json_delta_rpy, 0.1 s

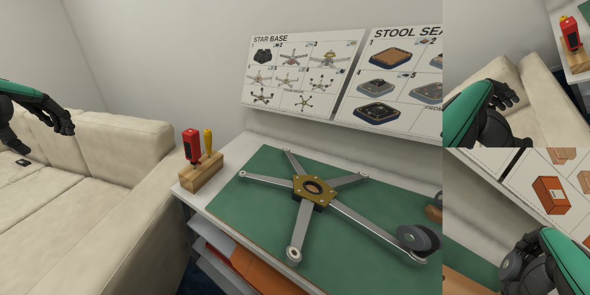R 358 -816 125, 32 -21 -93, 75 -55 38, 42, tips 16 14 124, 20 72 125, 4 72 125, -12 74 121, -27 67 109. L 461 364 283, -1 0 -100, -98 20 1, 62, tips 15 -8 124, 21 -85 126, 4 -85 125, -12 -86 122, -27 -88 109. Base. Head 0 20. Camera 192 0 433, 84 0 -54, 0 -100 0

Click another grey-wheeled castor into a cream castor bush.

{"right": {"position": {"x": 6.0, "y": 16.4, "z": 8.3}, "grip": 0.29}}
